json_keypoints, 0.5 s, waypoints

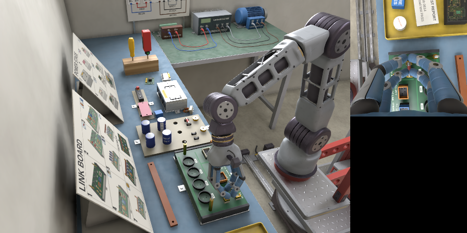R 755 184 68, -1 42 -91, 100 -3 -2, 0, tips 18 -9 146, 18 6 146, -18 8 146, -18 -6 146. Base. Camera 1037 592 715, -23 -75 -62, -96 29 0
{"arm": {"points": [755.8, 134.2, 177.2, 745.1, 184.6, 68.4, 765.1, 183.9, 67.9], "thumb": [18.4, -8.6, 146.1], "index": [18.4, 6.2, 146.2], "middle": [-18.4, 8.4, 145.9], "ring": [-18.4, -6.4, 146.0]}, "base": [0.0, 0.0, 0.000]}

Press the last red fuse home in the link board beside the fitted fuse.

{"arm": {"points": [752.1, 63.4, 192.4, 737.3, 108.4, 80.7, 765.3, 86.6, 74.0], "thumb": [18.4, -15.9, 146.3], "index": [18.4, 16.5, 146.5], "middle": [-18.4, 15.8, 146.8], "ring": [-18.4, -15.7, 147.0]}}
